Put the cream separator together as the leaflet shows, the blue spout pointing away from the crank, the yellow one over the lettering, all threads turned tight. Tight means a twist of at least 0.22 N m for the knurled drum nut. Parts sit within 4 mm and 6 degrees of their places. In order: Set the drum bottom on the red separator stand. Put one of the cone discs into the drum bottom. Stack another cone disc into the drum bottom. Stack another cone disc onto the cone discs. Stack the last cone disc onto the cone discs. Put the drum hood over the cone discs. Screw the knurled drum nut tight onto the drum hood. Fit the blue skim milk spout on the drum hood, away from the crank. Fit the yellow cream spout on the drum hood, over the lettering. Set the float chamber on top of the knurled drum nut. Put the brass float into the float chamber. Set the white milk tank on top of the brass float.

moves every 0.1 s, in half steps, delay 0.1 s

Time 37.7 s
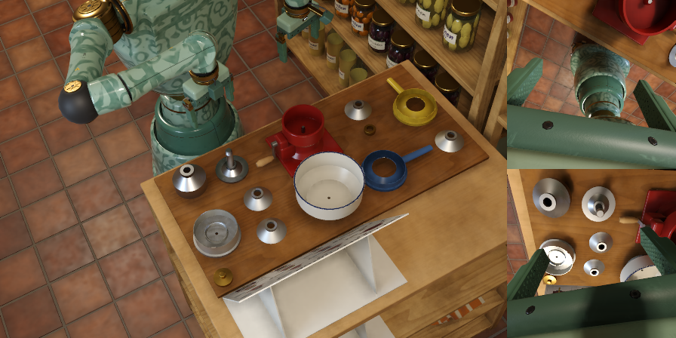C554 R447816527499600500572500570110e384762490 L504816578500600500428500431110e543766638

hold
B501500495
B504501481
B507502463
R500500498 L500500498 B510502448
B512502440
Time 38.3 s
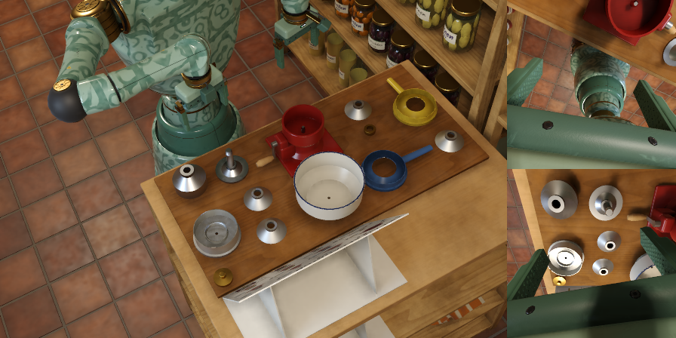C554 R441816523499600500577501564110e378762491 L502816570500600500423500437110e545766630

B512503438
B511503442
B509502452
B507501467
B503500485
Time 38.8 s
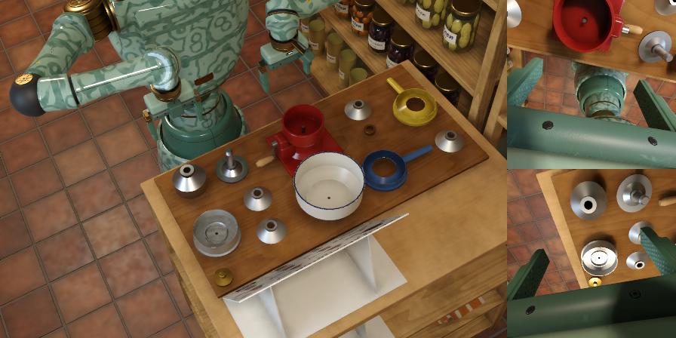C554 R424816515500600500589500546110e354762498 L494816548500600501411500455110e549766594

hold
hold
hold
hold
hold
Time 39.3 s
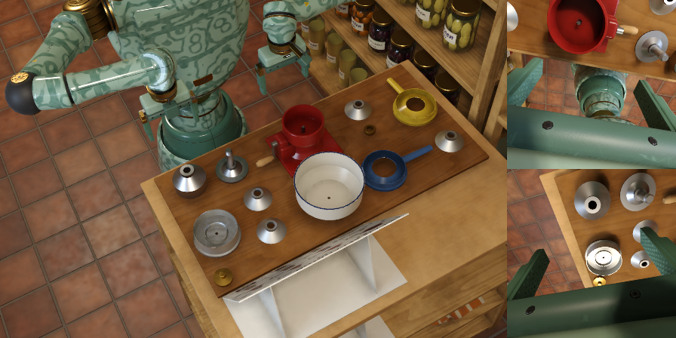C554 R424816515499600500589500545110e353762499 L493816547500600500411500455110e549766593

R500502502 L500498502
R500508502e500506498 L500496502e500500498
R500516500e502514496 Le502504498
R500522498e501520494 Le502506496
R500526500e501524494 Le502506496
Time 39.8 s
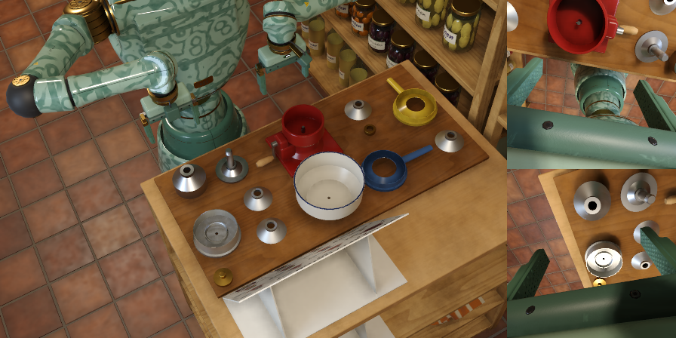C554 R424819515500600500589500545110e353763498 L493816547500600500411500455110e549767593

R498530502e501530492 Le502508496
R500532502e503534492 L498496502e503508494
R500538500e503538490 Le503510494
R500540500e503538490 Le501508494
R500540500e503538490 Le503508494
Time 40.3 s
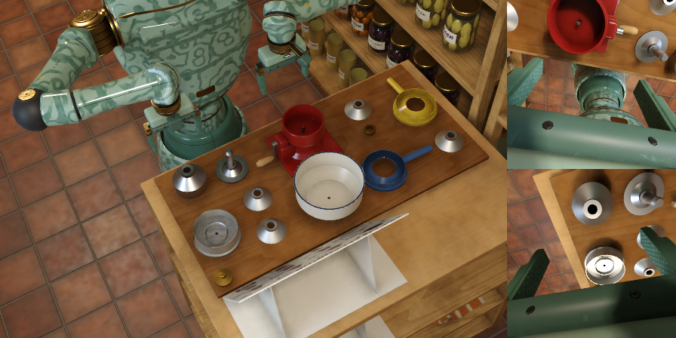C554 R424829514499600500589500545110e354772496 L493816547500600500411500455110e550769591

R500538502e503540488 Le501510494
R500536502e503540488 Le501510494
R500534500e505534489 L500500500e500510496
R498532500e503534488 Le502512496
R498528502e503538488 Le501514494
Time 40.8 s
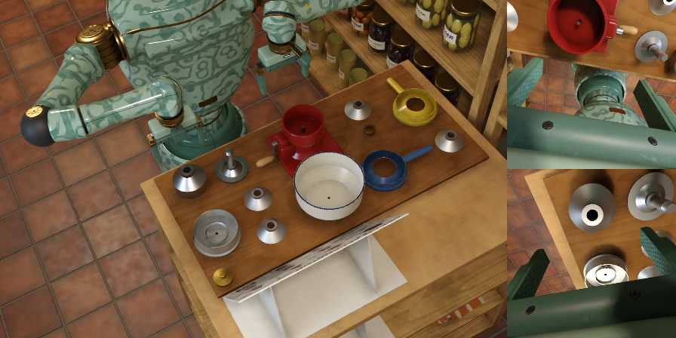C554 R424839514499600500589501545110e355782493 L493816547500600500411500455110e550772590

R500524502e505534487 L500500500e501512494
R500518502e503526490 Le500510496
R498514502
L500500500
hold
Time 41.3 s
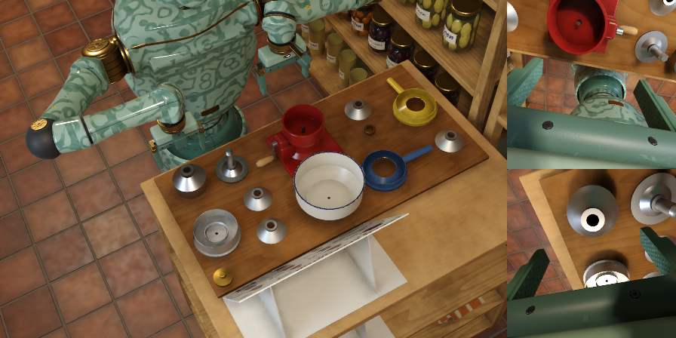C554 R424845514499600500589501545110e356790490 L493816547500600500411500455110e550775589

hold
hold
hold
hold
R519502510 L520514514500494500500
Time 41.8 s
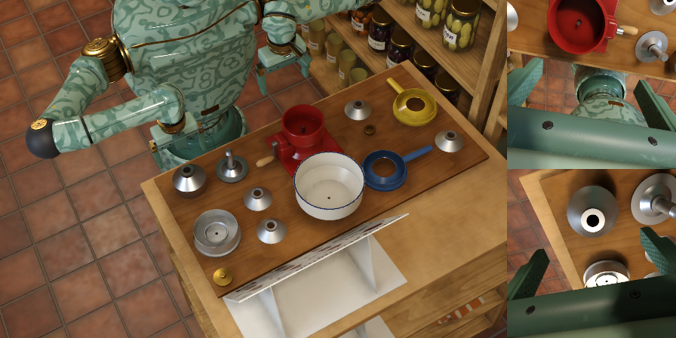C554 R424845515499600500589500545110e356790490 L493816547500600500411500455110e550775589

R542506520500498500500 L543530526500488500500
R570510531 L569546539500478500500
R585514539500496500460 L582556548500470500500
R589516543500496498460 L588562553500464500500
R585518541500496498460 L588562553500460500460
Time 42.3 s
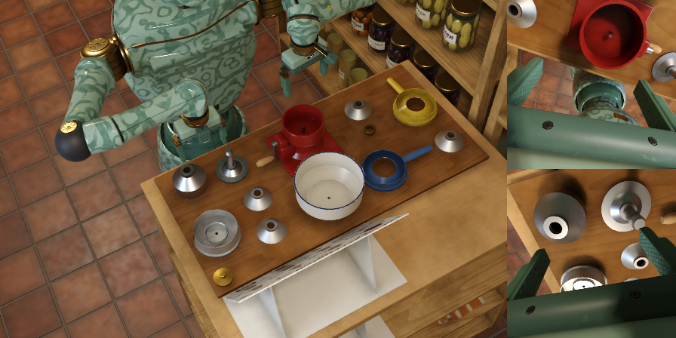C554 R440848522499600500588501547093e373791487 L509827556499600500421500439110e558783604

R566518531500496498469 L588564551500458498460
R544516519 L588566551500456498460
R521510510 L584570551500458498480
L582574548502460498500
L575582542502462498500
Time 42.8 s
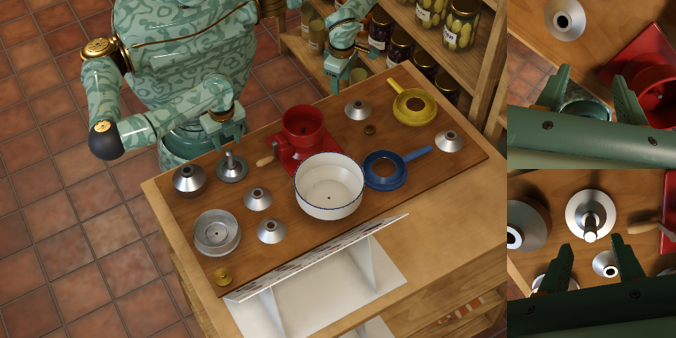C554 R453851528500600500587500549046e391793489 L533846570499600500451500413050e560799634

L564584537500466498500
L545574527500476498500
L524556514500486498500
L508530503
hold
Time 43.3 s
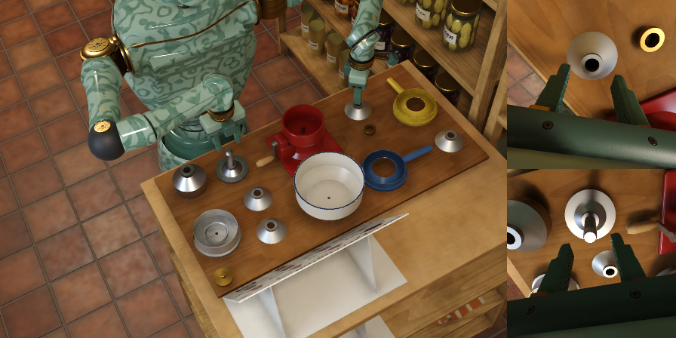C554 R453851527500600500587500549046e391793488 L545865577500600501472501404050e556804648

hold
hold
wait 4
R498520500
R496542502
R496552502
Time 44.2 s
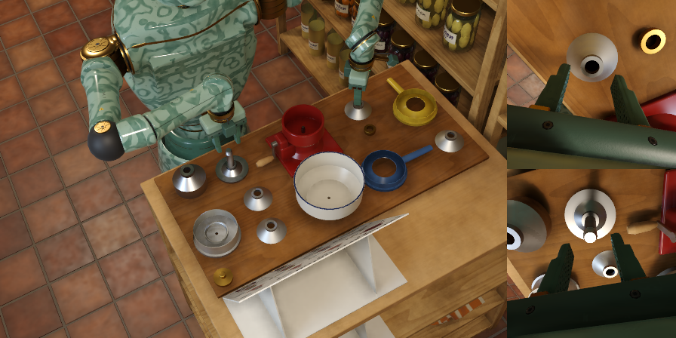C554 R453853527500600500587500549046e391794488 L545865577500600500472500404050e556804648

R498554500
R498546500 L498498500
R498534500
R500518502
hold
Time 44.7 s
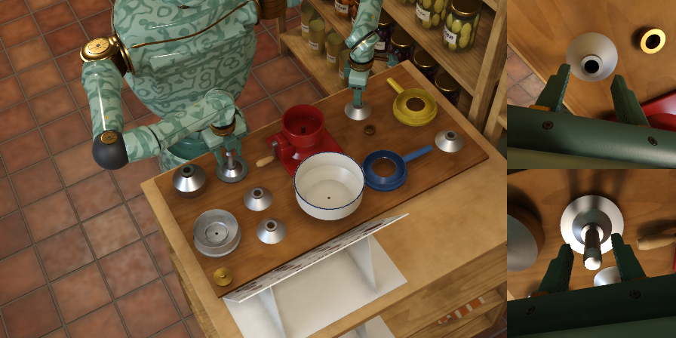C554 R452867528500600500587500549046e392802488 L545865577500600500472501404050e556804648

hold
R500498500500500500460
R500498500500500500460
R498500500500500500475
hold
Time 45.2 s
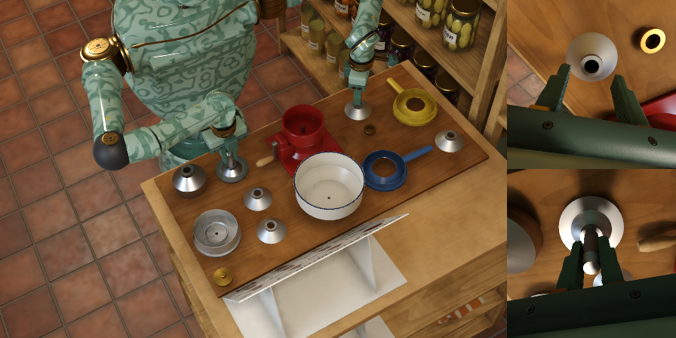C554 R452867528500600500587500549018e392802488 L545865577500600500472500404050e556804648

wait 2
R500490500e500502498
R500476500
R502452502 L500498500
R504430504
R515408506
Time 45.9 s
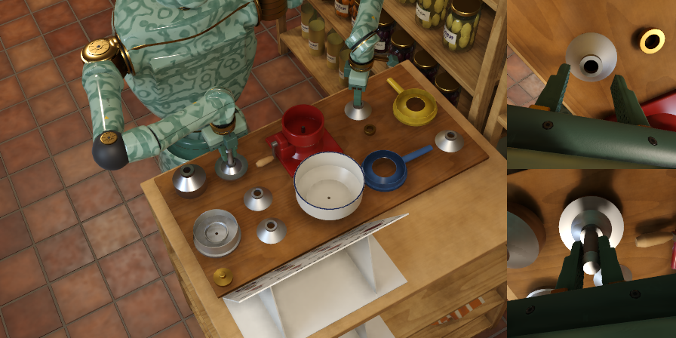C554 R452862527500600500587500549019e392800488 L545865577500600500472501404050e556805648

R527394509
R548396515
R567408523
R586430529
R598450532500502498500e586476547
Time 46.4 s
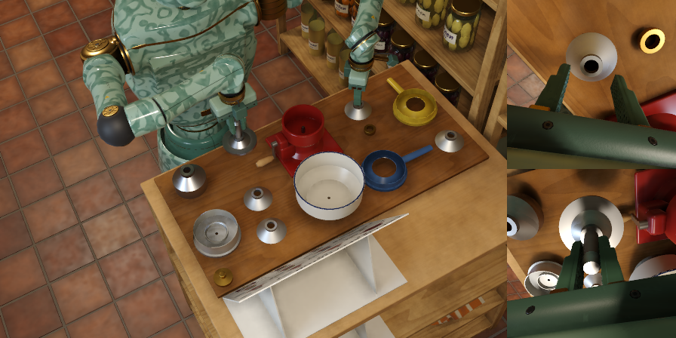C554 R463836531499600500587501549019e401783493 L545865577500600500472501404050e556805648

R606470533
R610486534
R610498534
R602506533
R577516524
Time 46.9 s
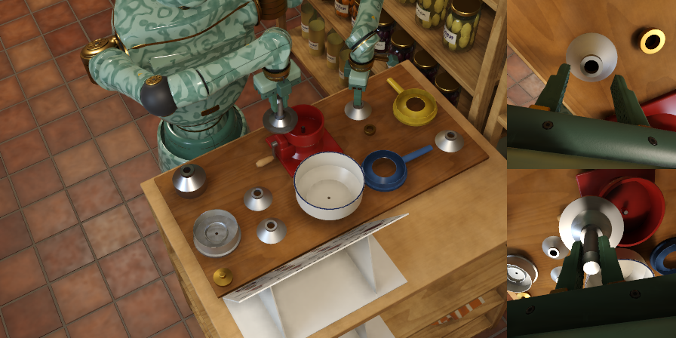C554 R491829540499600501588501548019e426779510 L545865577500600501472501404050e556805648

R548522513
R521516504
hold
R500500500
hold
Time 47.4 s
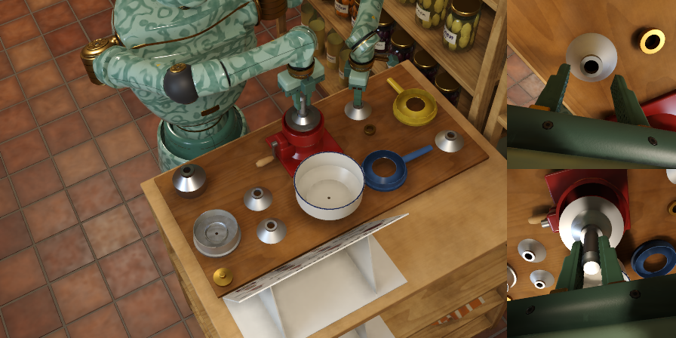C554 R503833544500600500588500548019e435781519 L545865577500600500472501404050e556805648

R498502502
R499518508
R499536512
R497544510
R498542504
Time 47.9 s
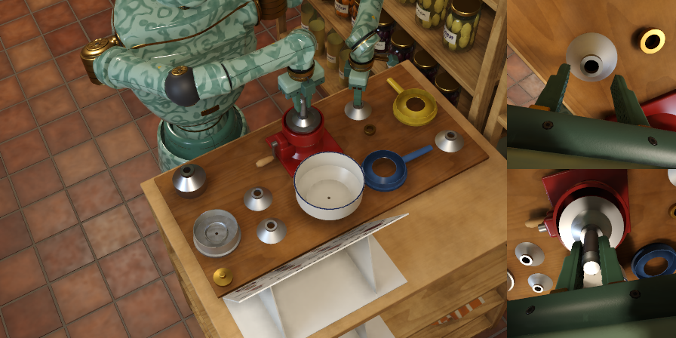C554 R504838545500600500588500548019e436784518 L545865577500600500472501404050e556805648

R498534500
R498526500
R498522500e504522496
R500516502
R500508502
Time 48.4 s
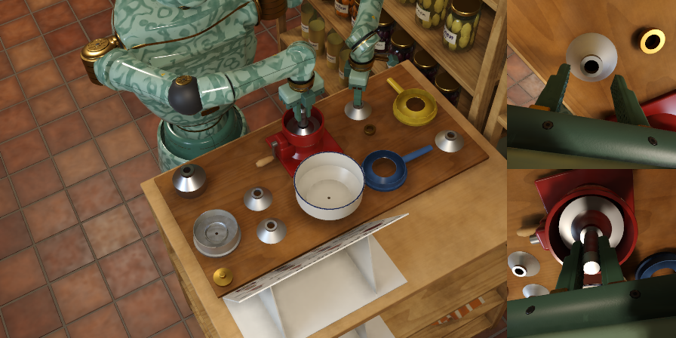C554 R504848545500600500588500548019e437791517 L545865577500600500472501404050e556805648

hold
R498500500
hold
R500498500
hold
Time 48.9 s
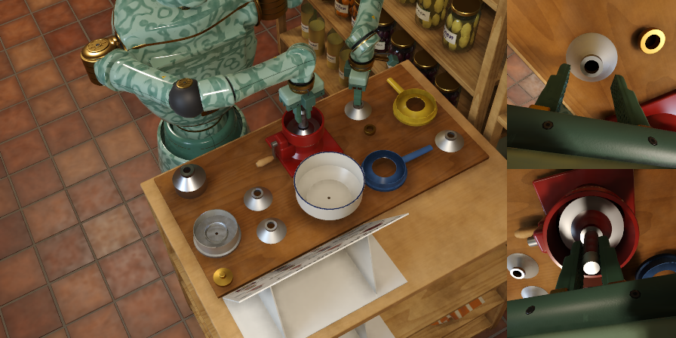C554 R504848546500600501588500548019e437791517 L545865577500600500472501404050e556805648

hold
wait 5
R500498500500500500522 L498502500
L496518500498498500500
L496536500
R498500502 L498540502
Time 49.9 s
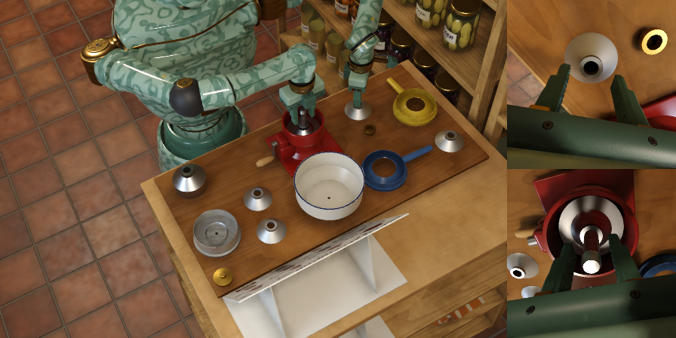C554 R504848545500600501588500548041e437791517 L545868577500600500473500404050e556805648

L498534500
L498518500
hold
hold
L498498500500500500460
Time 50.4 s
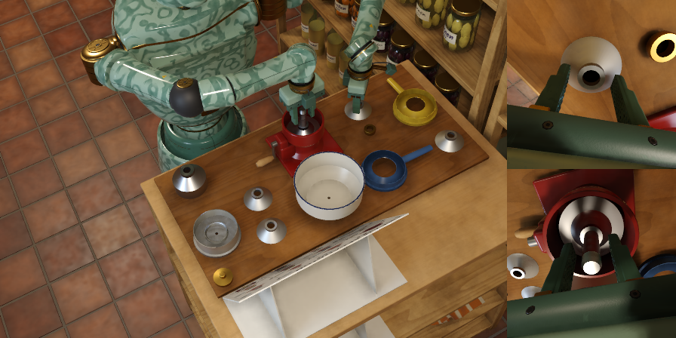C554 R504848546500600501588500548041e437791517 L545874577500600500473500404050e557806647

L500500500500500502460
L500500500500500500468
L500500502500500500500
hold
hold
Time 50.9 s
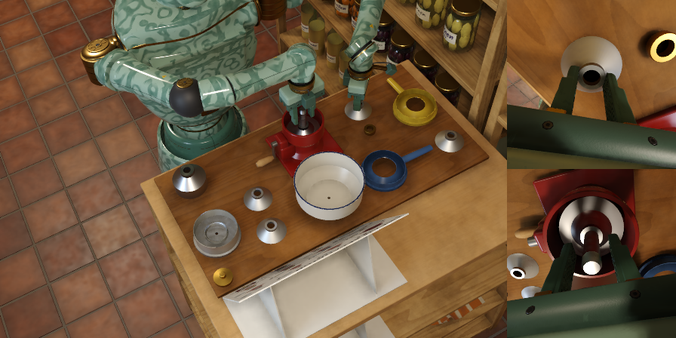C554 R504849546500600501588500548041e437791517 L545874577500600500473500404030e557806647

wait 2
R498490500 L498488500
R498476500 L498472500
R498456500 L496444496
R497442494 L489420493
R489436471 L476400482
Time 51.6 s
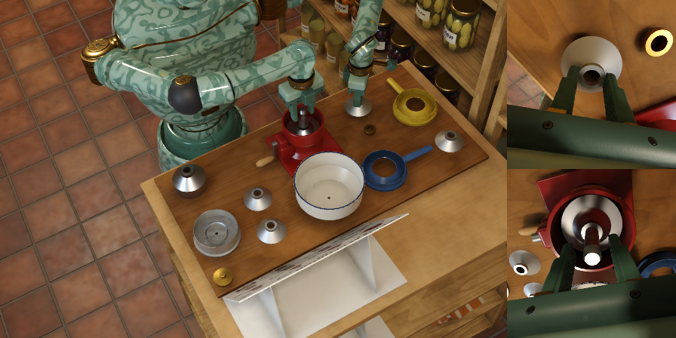C554 R503842545500600500588500548041e436786518 L544865576500600499473499404030e557805647

R480442444 L460390468
R469476413 L445392454
R462514391 L432402445e522456401
R459536382 L421416436
R459540384498500500510 L414428433
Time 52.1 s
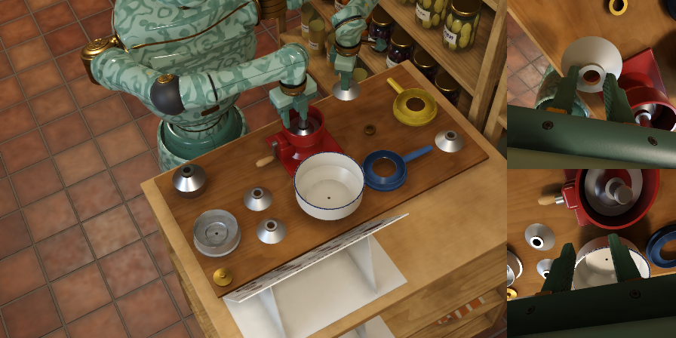C554 R497835527500600501588500548041e427782509 L533840567500600500473500404030e561799632

R460540386 L410438429
R460540386e456530461 L408448427e472410392
R459540384 L412474433e460410408
R460544386 L427500441498500500500e463446421
R465560399 L456528465
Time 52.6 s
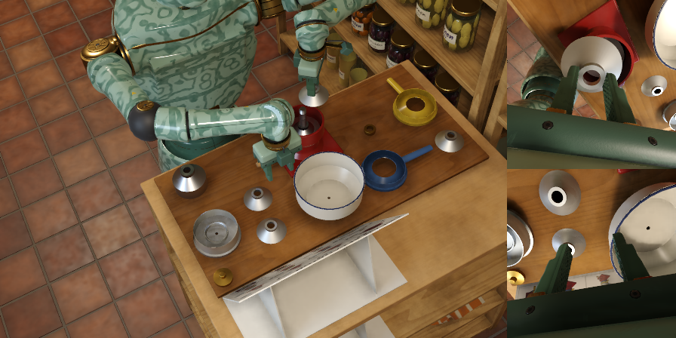C554 R487846495500600501588500548051e414789498 L509826549500600501473501404030e556778602

R471574415498498500500 L482546484
R482570448 L496532496
R492560479
R497534494 L498500502
hold
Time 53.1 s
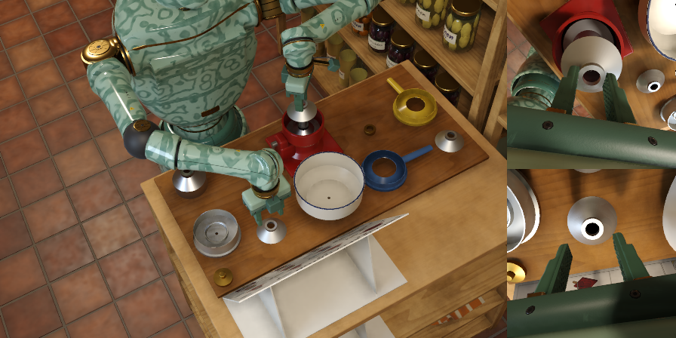C554 R480864476500600500587500549051e410800494 L503833544500600500473500404030e554779595

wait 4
R500498502
hold
hold
R498498502 L501514506
L503530510
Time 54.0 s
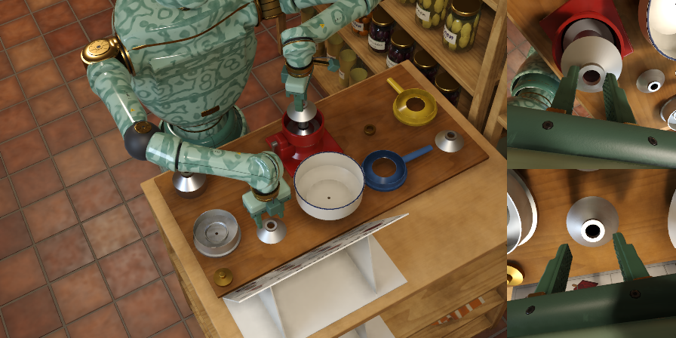C554 R480865476500600500587500549051e410801494 L503833544500600500473500404030e554780595

L503540508
L500544504
L500552502
L500558502
L500552502
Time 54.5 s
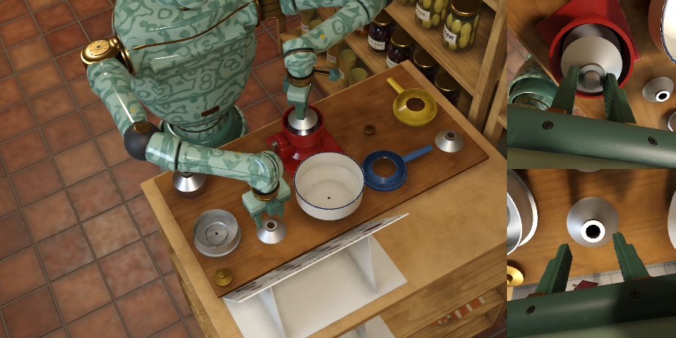C554 R480865476500600500587500549051e410801494 L504844545500600500473500404030e556785594

L498538500
L498520500
hold
hold
hold
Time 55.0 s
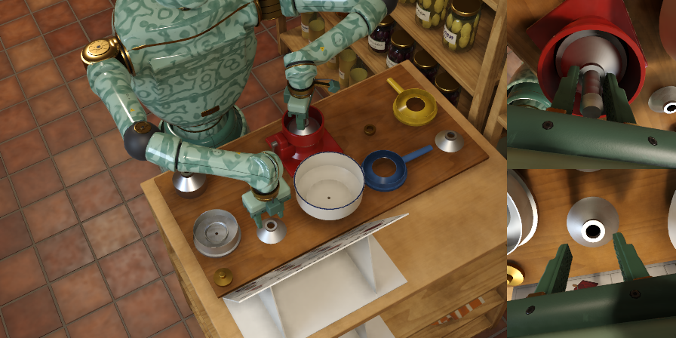C554 R480865476500600500587500549051e410801494 L504853545500600500473500404030e557791593

hold
R501516506 L500498502500500500516
R503536510
R503542508500502500500
R500534502
R498518500500500500500
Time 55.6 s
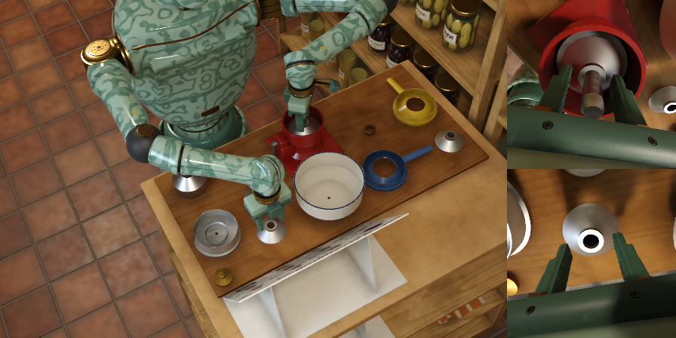C554 R481872478500600500588500548051e411806494 L504853545500600500473500404046e557791593

hold
hold
R500500502500500500460
R500500500500500500460
R500498500500500500461
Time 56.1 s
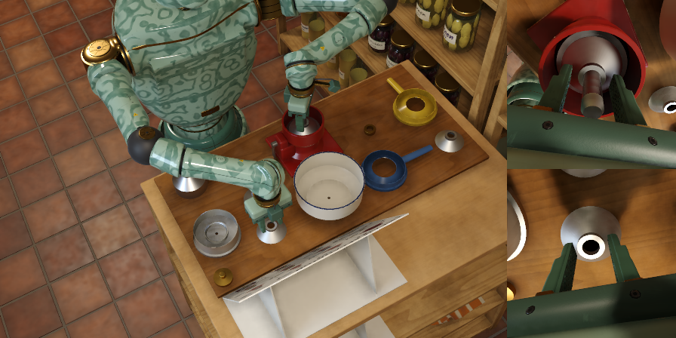C554 R481874478500600500588500548031e411806494 L504853545500600500473500404046e557791593

hold
hold
hold
R498488502 L498488500
R498474502 L500474500
R498450500 L506456501
